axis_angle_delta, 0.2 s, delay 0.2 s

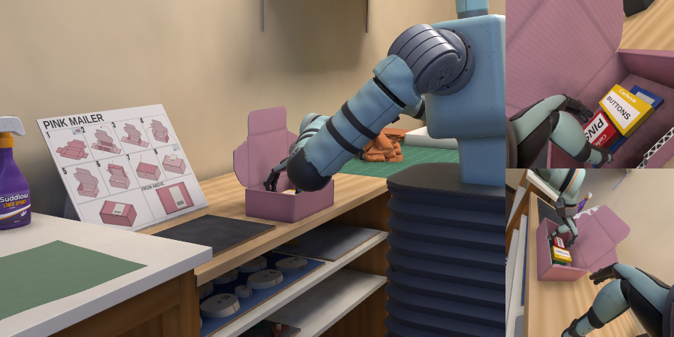R 428 -229 884, 14 11 -98, 76 62 18, 81, tips 12 -10 103, 18 88 105, 4 89 106. L 484 4 804, 0 0 -100, -100 1 0, 57, tips 13 -3 104, 17 -72 106, 3 -72 105. Base. Camera -341 1462 1196, 52 -83 -19, -85 -53 0

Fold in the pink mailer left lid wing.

right position: 0.0 0.0 0.0; thumb: 0.0 0.0 0.0; index: 0.0 0.0 0.0; middle: 0.0 0.0 0.0
left position: 0.0 0.0 0.7; gripper: 5.5; thumb: 0.0 -0.3 0.0; index: 0.0 -0.1 0.0; middle: 0.1 -0.1 0.0
base: 0.0 0.0 0.0
